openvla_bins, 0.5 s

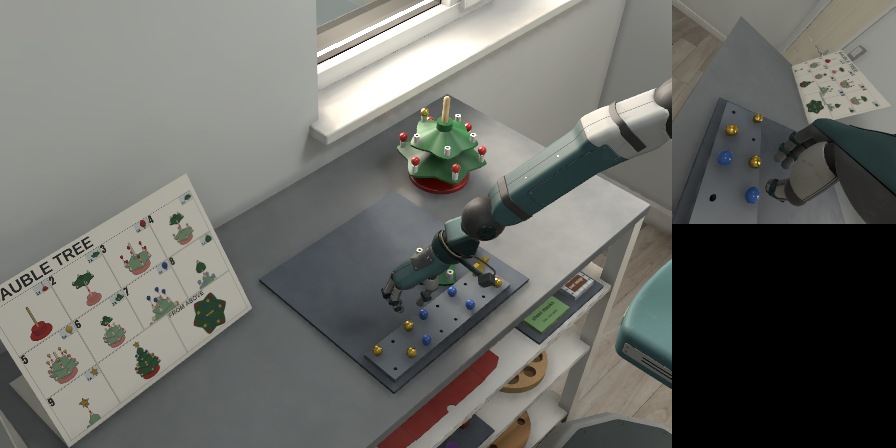R 139 147 1487, -2 64 77, -99 11 -12, 24, tips 15 27 124, 24 66 125, 7 67 125. Camera 1195, 0 -73 -68

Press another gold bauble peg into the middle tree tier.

127 154 133 127 124 124 65 128 128 128 128 128 128 128 128 128
